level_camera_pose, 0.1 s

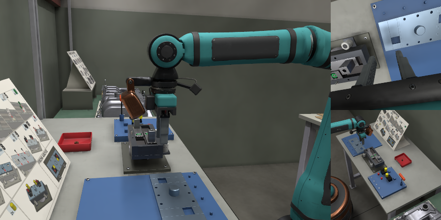R -1 232 667, 0 100 1, 19 1 -98, 40. Camera 1241, 1 23 97, 100 -3 0
R500558417500600501519501402040

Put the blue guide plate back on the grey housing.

R505565403500600500519500402040
